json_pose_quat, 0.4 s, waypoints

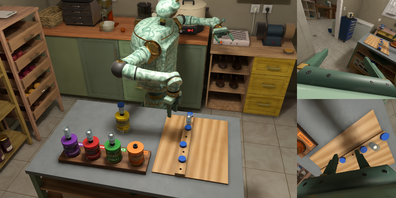R 312 -508 183, -1 -1 -100, 21 98 -1, 52. L 433 375 266, 61 -72 -34, -76 -65 1, 110. Base. Camera 689 -1646 1125, -34 74 -58, 92 39 -3
{"right": {"position": [0.312, -0.508, 0.183], "rotation": [0.006, -0.105, -0.994, 0.005], "gripper": 0.052}, "left": {"position": [0.433, 0.375, 0.266], "rotation": [0.246, 0.744, -0.341, 0.519], "gripper": 0.110}, "base": [0.000, 0.000, 0.000]}

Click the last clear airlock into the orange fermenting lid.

{"right": {"position": [0.378, -0.388, 0.111], "rotation": [0.005, 0.094, -0.996, 0.002]}}
